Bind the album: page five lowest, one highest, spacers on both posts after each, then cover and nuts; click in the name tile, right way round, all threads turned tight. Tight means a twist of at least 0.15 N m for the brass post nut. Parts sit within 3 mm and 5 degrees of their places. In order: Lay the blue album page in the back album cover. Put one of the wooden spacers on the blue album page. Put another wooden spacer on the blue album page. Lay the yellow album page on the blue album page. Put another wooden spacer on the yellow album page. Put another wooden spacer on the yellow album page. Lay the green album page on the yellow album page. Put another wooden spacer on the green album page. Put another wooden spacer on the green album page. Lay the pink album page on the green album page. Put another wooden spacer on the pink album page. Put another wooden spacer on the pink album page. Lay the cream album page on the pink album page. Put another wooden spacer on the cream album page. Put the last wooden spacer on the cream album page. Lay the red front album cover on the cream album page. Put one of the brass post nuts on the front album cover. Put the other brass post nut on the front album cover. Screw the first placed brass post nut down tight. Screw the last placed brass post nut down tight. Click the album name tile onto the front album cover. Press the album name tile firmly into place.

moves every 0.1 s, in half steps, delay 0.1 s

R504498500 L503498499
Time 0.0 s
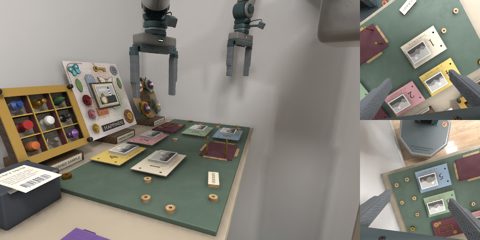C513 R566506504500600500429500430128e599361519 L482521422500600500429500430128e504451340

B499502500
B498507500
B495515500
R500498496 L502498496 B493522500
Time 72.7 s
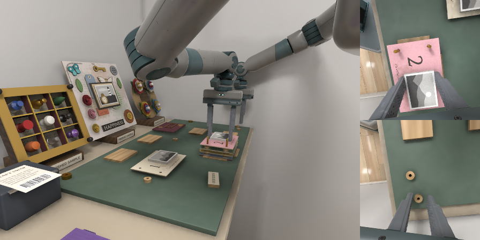C513 R576565530500600500418500558032e640458489 L539561443500600499406500535071e485492376

hold
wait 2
L498484499
L492470502
L463462519
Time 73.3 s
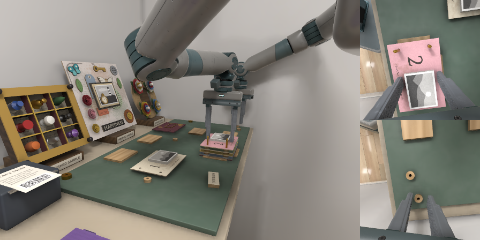C513 R576565530500600500418500558032e640458489 L538562443500600499406500534075e486492376

L432466538500500500460
L403482555500500500460e480460508
L385498566502502501477
L378514571
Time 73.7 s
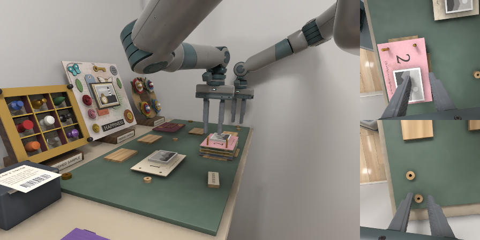C513 R576565530499600500418500558032e640458489 L532557447500600499406500534039e483488377

L377526573
L381532570
R502496496 L389536563
L410532549502500501500
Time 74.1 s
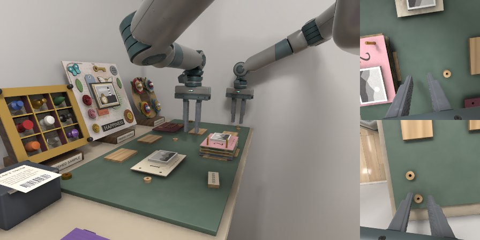C513 R576565530500600500418500558032e640458489 L511560460500600499406500535031e483483380

L436526536
L463516519
hold
L493500501502500501500
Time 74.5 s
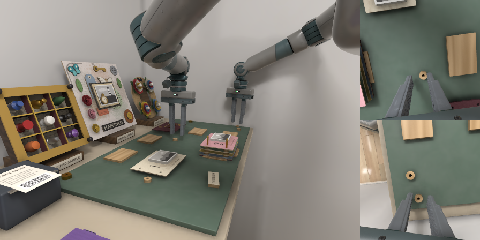C513 R576565530499600500418500558032e640458489 L499565467500600499406501535031e488482383

hold
L499498497
hold
hold
L498506495
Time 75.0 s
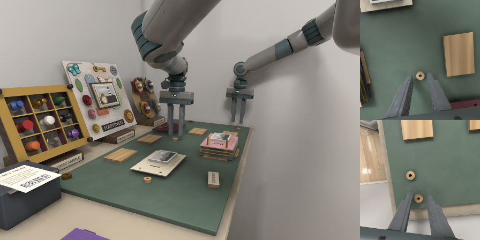C513 R576565530499600500418500558032e640458489 L498565467500600500406500535031e488482384

L496516495
L496524495
L497528496
L500524496
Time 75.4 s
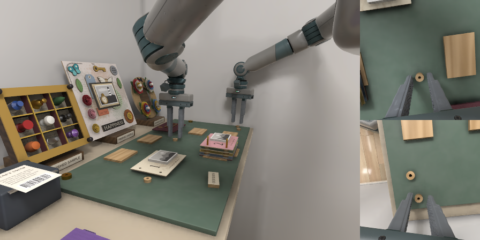C513 R576565530500600500418500558032e640458489 L497568467500600500406500535031e489483384

L502516496
hold
hold
hold
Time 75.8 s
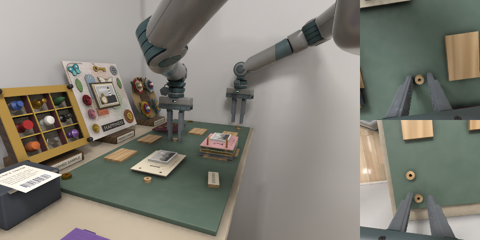C513 R576565530500600500418500558032e640458489 L497571467500600500406500535031e491484384

L500498496500500500483
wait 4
L500498496500500500494
hold
hold
L502484496
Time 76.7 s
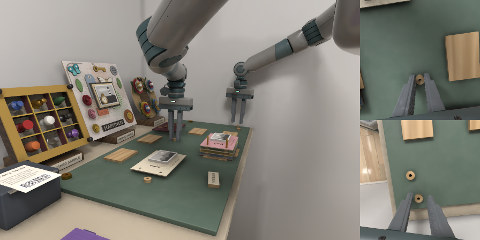C513 R576565530500600500418500558032e640458489 L497571467500600499406500535019e491485384

L503470495
L512444482e465480488
L523428465e447476476
L540422438
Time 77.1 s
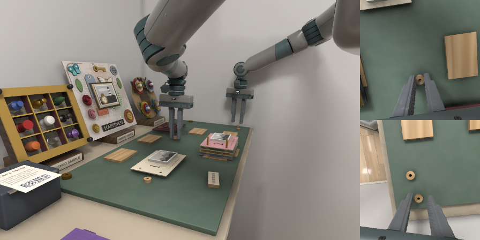C513 R576565530499600500418500558032e640458489 L498568467500600500406500535019e489483383

L555428418
L568440403
L574454395
L579466390
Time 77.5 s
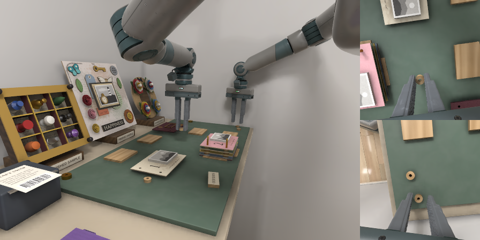C513 R576565530500600500418500558032e640458489 L505557457499600500406499535019e477482376

L580476389
L579484390e477522463
L573492398
L558498417
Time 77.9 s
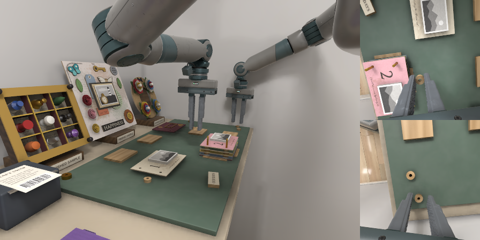C513 R576565530499600500418500558032e640458489 L516552442499600500406499535019e471485368

L541502440
L523502465500500500500
L512502482
hold
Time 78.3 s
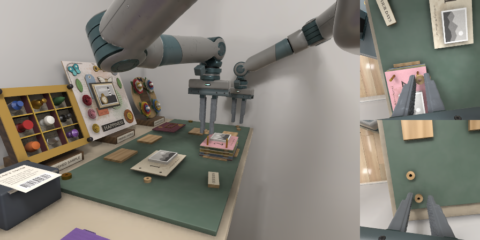C513 R576565530500600500418500558032e640458489 L525552430500600500406500535019e470488365

hold
hold
L500500496
L500502496
L500506496
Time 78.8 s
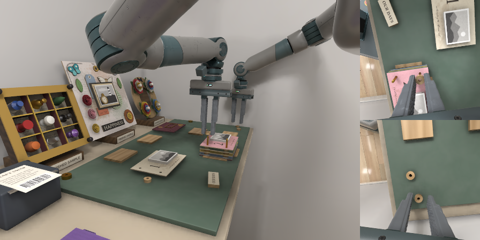C513 R576565530500600500418500558032e640458489 L526552429500600500406500535019e470489365

R499498497 L502510496
R502506496 L502520496
R503514495 L502530496
R503524495 L499540497
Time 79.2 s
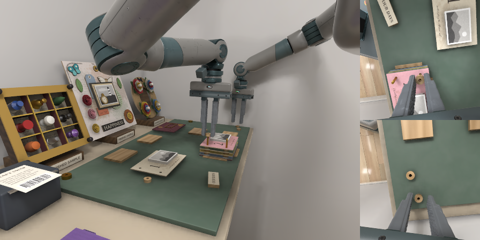C513 R576566530500600500418500558032e640458489 L526554429500600500406500535019e470489364

R500526496 L499542497
R500524496 L500534496
R500516496 L499520497
hold
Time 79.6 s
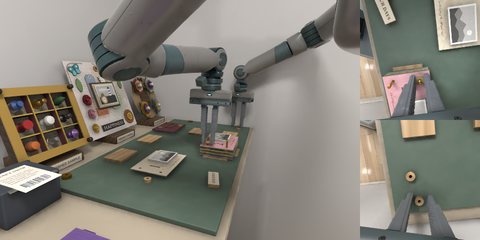C513 R577569530499600500418500558032e639460489 L526560429500600500406500535018e471493363

hold
hold
R501498498501500498482 L500498496500500500511
hold
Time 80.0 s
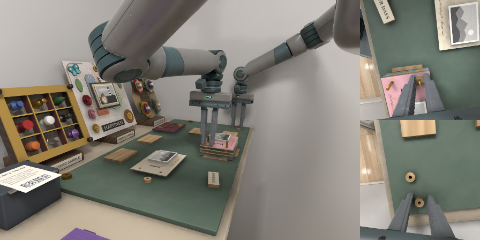C513 R577571530500600500418500558032e639461489 L526561429500600500406500535018e472493363

hold
R499496497500500500500
hold
R499496497500500500494
hold
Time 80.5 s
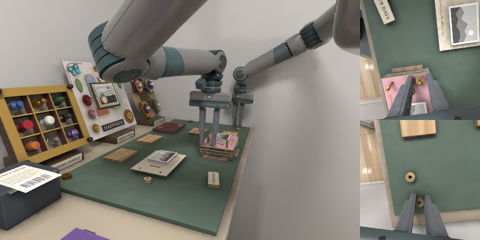C513 R577571530500600500418500558019e638461489 L526562428500600500406500535029e472493363

hold
R500484496 L501486498
R498468490500496500500 L499472497
R492448468500472500500 L492446494
R482438440500444500500 L480428487500500500540
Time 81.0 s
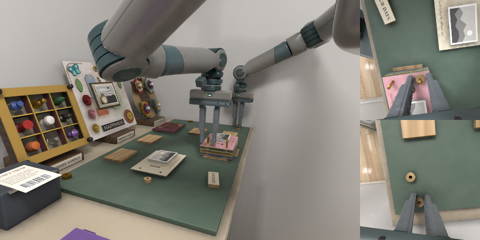C513 R576569529500600500418500557019e639460489 L526559429500600500406500535029e471492363

R472440412500418500500e522468501 L450440471500500500540
R468446394500402500500e514466503 L421466453500500500534
R464456385500394500500 L400498442
R462464380498390499500 L389520436
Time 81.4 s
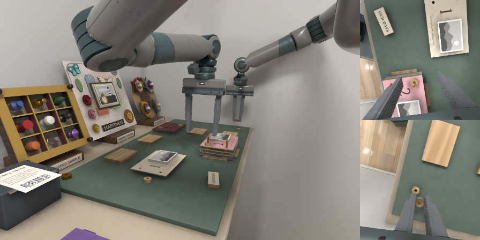C513 R572560517500600501401500517019e643455489 L518551424500600500406500535077e465488360

R463470378498390499500 L386534437e439496406
R463476378498390499500 L390542439e446496405
R463480378498390499500 L395546442
R461482377498388499500 L405546445
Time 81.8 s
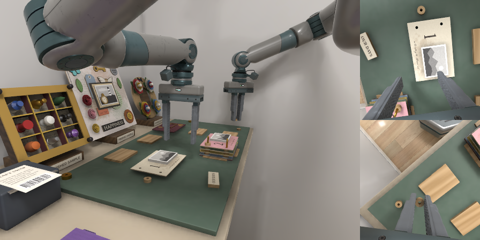C513 R566555498500600500409500457019e643452489 L500557415500600500406500535077e455487345

R461484377500388500500e453494507 L424538455500502500500
R459486376500388500500 L447528467
R462486376500390500500 L469516481
R461488377498390499500 L487506491
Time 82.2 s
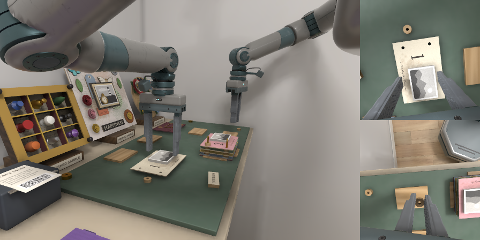C513 R561554481500600501444500417019e638451490 L489562409500600500407500536077e450488334

R462490376498390499500e423498504
R462492376498388499500e410496502
R462492376500388500500e405496499
R462494376500388500500e398498495
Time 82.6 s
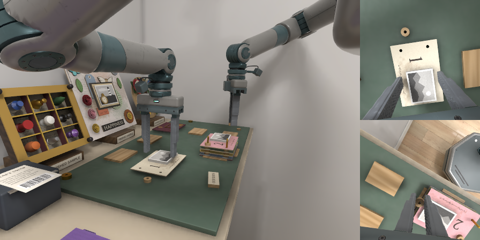C513 R553552460500600500510500400019e626450491 L488563408500600500407500536077e449488332

R461494377500390500500e394500491
R461496377500390500500e383496485
R461498377498392499500
R463500383498396499500
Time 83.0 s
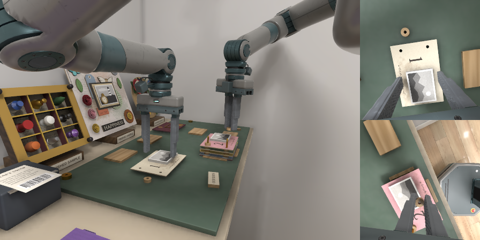C513 R548551443500600501559500419019e610450490 L487563408500600500407500536077e450488332

R470502403500414500500
R480504428499436502500
R490502456499462502500
hold
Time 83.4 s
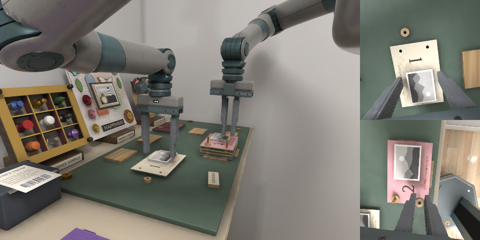C513 R542552426500600501592500461019e593450486 L487563408500600500407500536077e450488332

hold
R502500496500498500500
hold
hold
R501498498
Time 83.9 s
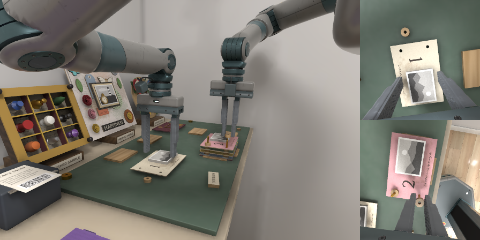C513 R542552425500600500594500466019e590450485 L487563408500600500407500536077e450488332

hold
R502498501
L503498499
hold
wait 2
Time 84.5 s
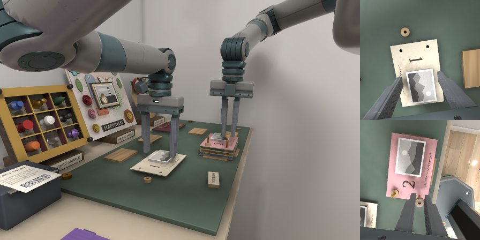C513 R542552425500600500594500465019e590450485 L488563408500600500407500536077e450488332

R501500498
R501502498
R501506498
R501510498 L502500501
R501522498 L502506501
R501532498 L502516501
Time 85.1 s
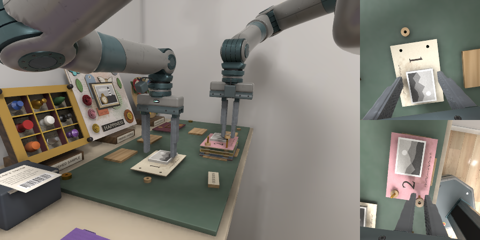C513 R542553425500600500594500465019e590451485 L488563408500600500407500536077e450488332

R501540498 L503522499
R503540499 L503526499
R503530499 L501522498
R501518498 L501516498
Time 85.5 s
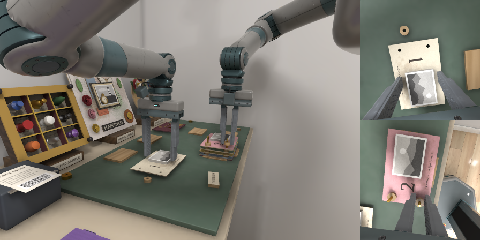C513 R542559425500600500594500465019e590455484 L488566408500600500407500536077e451489332

hold
hold
R501500498
R501500498500500500511 L501498498500500500482
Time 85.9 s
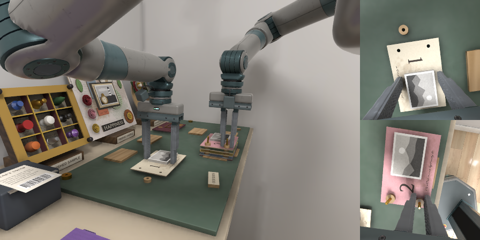C513 R542561425500600500594500465018e590457484 L488568408500600500407500536077e451490332

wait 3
L501498498500500500495
hold
hold
R504486505 L501486498
R508476518500498500500 L504470500
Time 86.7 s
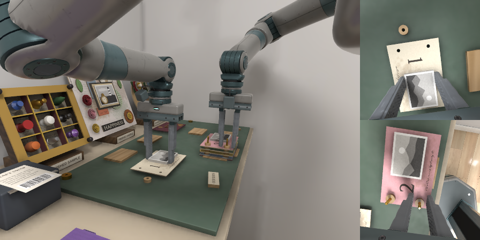C513 R542562425500600500594500465029e590457484 L488568408500600500407500536063e451490332

R521470550500494500500e544460519 L516442508
R533474583500488500503e574450528 L533422520
R543480614500482500500e597446531 L561420539
R550488631500478500500 L584430554500498500500
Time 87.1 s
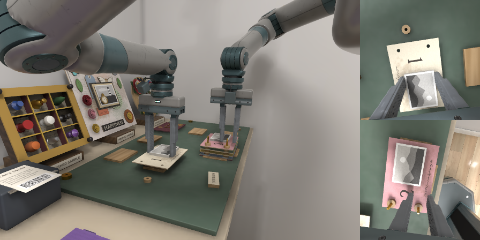C513 R544558431500600500595500468032e596452486 L489562409500600500407500536063e450488334

R553492639500478500500 L605448567
R553496642500478500500e620478517 L613462574e559494611
R553500642500476500500e621496510 L617474574
R554502640500476500500e606498505 L617482574
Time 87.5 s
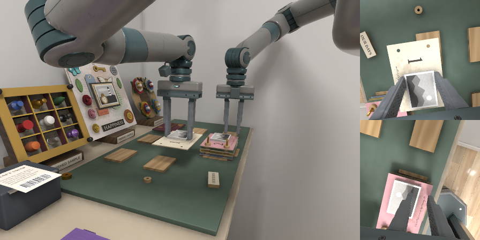C513 R551557450500600500598500478032e614446491 L501553418500600500406500535063e456486349

R554504640502476501500e595494501 L619488575
R553504639502476501500e578488499 L616494576
R553506639502476501500 L613498574502498501500
R553510639503476499500 L605504567
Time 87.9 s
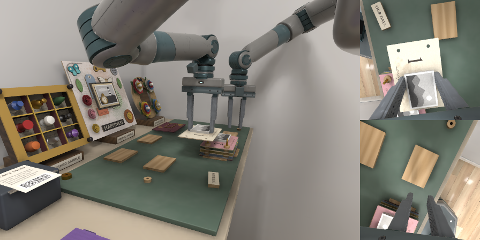C513 R560558475500600499600500492032e630445491 L522550432500600499406500535063e469486366

R553512639503476499500 L585506552
R551514638502476501500 L560506537
R549518633502476501500e517512498 L535502519
R545524624502478501500 L517500507
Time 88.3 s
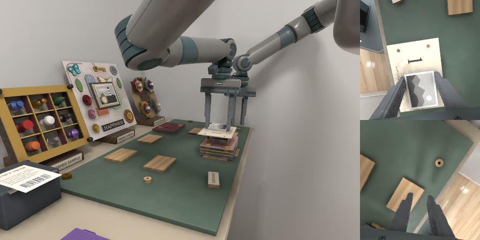C513 R568560498500600499600500505032e639445490 L537552441499600500406500534063e482487377

R535526596503482499500
R525524568503488499500
R514516537503492499500
R508508515
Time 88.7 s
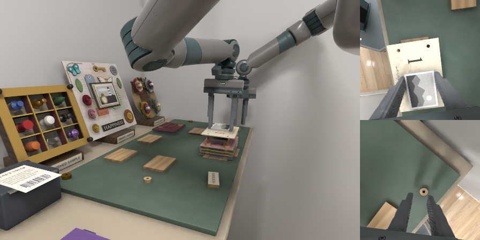C513 R574564514500600499599500515032e640447490 L539552443500600500406500534063e483487378

hold
hold
hold
L499498497
hold
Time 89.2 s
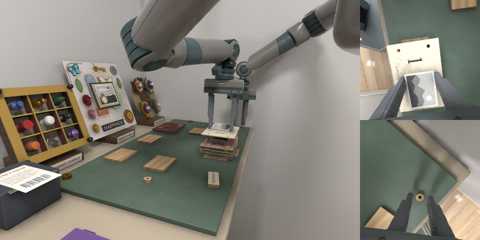C513 R575565517500600500598500518032e640448490 L539552443500600500406500534063e483487378

hold
R498496495 L497498496
hold
hold
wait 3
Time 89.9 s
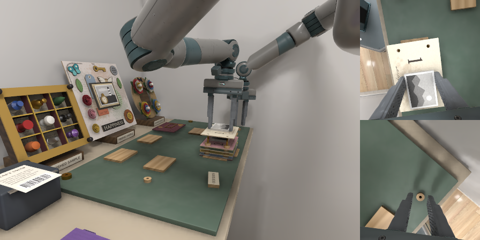C513 R575565517500600500598500518032e640448490 L538552442500600500406500534063e483487378

L499500497
L499504497
R501500498 L499510497
R502506496 L501518498
R503516495 L501524498
R502524492 L501528498
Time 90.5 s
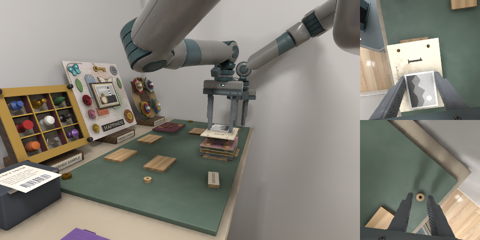C513 R575566517500600500598500518032e639448490 L538553443500600500406500534063e483488377

R501528494 L502528496
R500522496 L499522497
R499514497
L499506497
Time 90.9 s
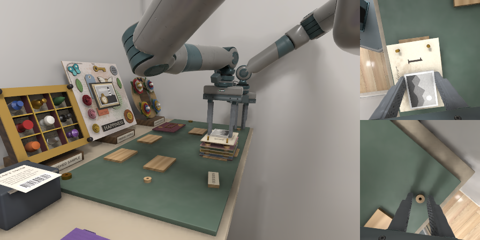C513 R575570516500600500598500518032e638451490 L538558443500600500406500534063e484490377

R502502496
hold
R502498496500500500482 L500498496500500500512
hold
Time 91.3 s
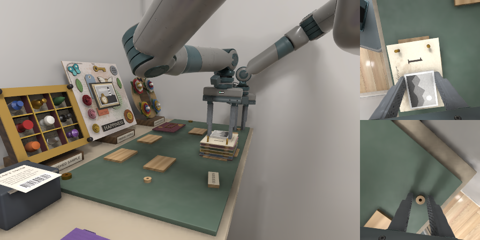C513 R575571516500600500598500518032e638451490 L538559443500600500406500534063e484490376

hold
hold
R499498497500500500495
L501498498
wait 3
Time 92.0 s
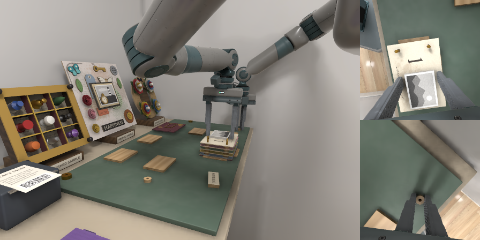C513 R575571516500600500598500518018e638452490 L538559443500600500406500534075e485491376

R500484496 L498484495
R498468492 L492470489
R491448470500506500500e511472501 L471456469
R480436440500510500500e511462501 L447454442
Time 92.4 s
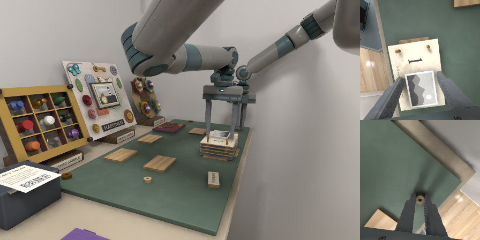C513 R575569516500600500598500517018e639451490 L538557442500600500406500534075e484490376

R469434409500516500500e504460502 L424464417
R460440388500518500500 L409480399
R456452374500520500500 L402496391
R454462369498520499500 L400508390
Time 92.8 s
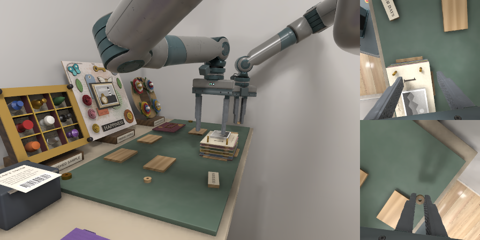C513 R570559503500600500600500509018e640445490 L526552430500600501406499534075e472488367

R453470366498522499500e459490505 L404516395
R453474366498522499500e447492506 L411522403
R453478364500522500500 L429522421e446498414
R453482364500522500500 L448518440
